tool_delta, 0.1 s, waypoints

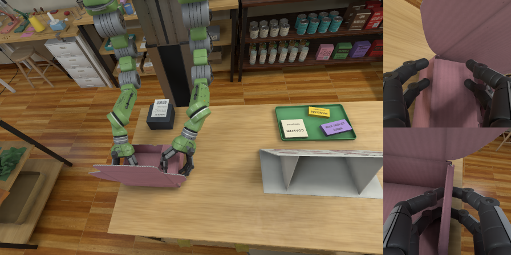R -407 800 306, -4 70 -72, -100 -8 -3, 3, tips 19 -8 143, 18 10 144, -18 5 142, -18 -13 144. L -176 732 288, -47 58 -66, -81 -58 6, 57, tips 18 37 147, 18 -37 146, -18 -37 146, -18 38 147. Base. Camera 829, -12 83 55, 99 14 0

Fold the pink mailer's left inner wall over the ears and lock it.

R499500500501501501497t500522487i500467479m500472480r500536478 L488494513520502520497t500498500i500503500m500503500r500496500 B500500500
